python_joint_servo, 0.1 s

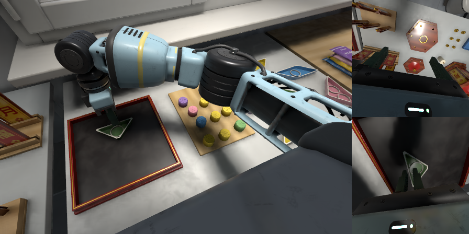R joints 111 0 -77 65 82 -100 -27, 538 39 54, -17 0 -99, -99 -1 17, 15. L joints 35 113 12 89 114 -102 4, 405 561 307, 0 0 -100, 0 100 0, 110. Torso joints 306. Base. Head -23 55. Camera 212 -28 455, 53 -22 -82, -39 -92 0
right.servo_j([1.943, -0.005, -1.349, 1.131, 1.432, -1.750, -0.466])
right.gripper.move(0.015)
left.servo_j([0.611, 1.979, 0.205, 1.561, 1.987, -1.787, 0.073])
left.gripper.move(0.110)
torso.move(0.306)
base.move(0.000, 0.000, 0.000)
head.move(-0.400, 0.958)

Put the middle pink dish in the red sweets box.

right.servo_j([1.947, 0.166, -1.338, 1.353, 1.471, -1.779, -0.403])
right.gripper.move(0.024)
left.servo_j([0.611, 1.980, 0.206, 1.562, 1.988, -1.788, 0.075])
head.move(-0.399, 0.958)
